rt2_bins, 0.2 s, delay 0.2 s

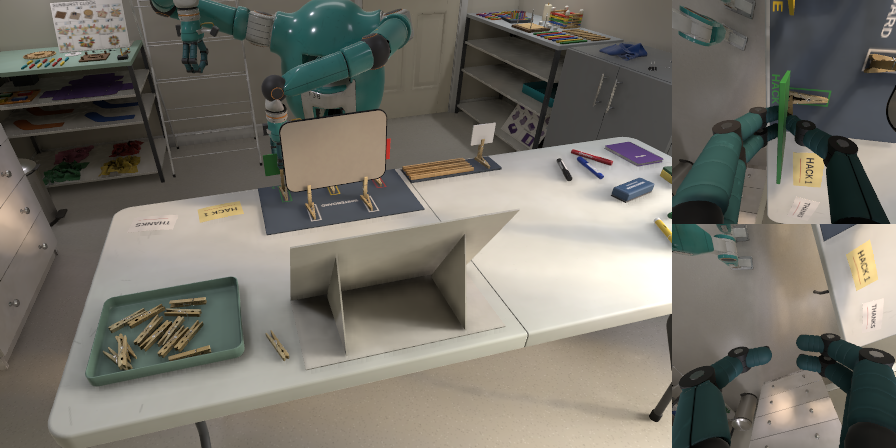R 361 -360 1073, 0 0 -100, 100 -2 0, 24, tips 0 -21 129, 12 20 131, -12 20 131. L 507 -102 841, -8 -6 -99, 93 35 -10, 0, tips 0 9 144, 12 -8 146, -12 -8 147. Base. Camera 1697 224 1451, -82 -11 -57, -11 99 -3

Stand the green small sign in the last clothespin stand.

0 128 128 128 128 128 128 206 128 128 128 128 128 128 128 128 128 128 128 128 128 128 128 223 128 133 128 128 124 128 128 123 127 128 128 128
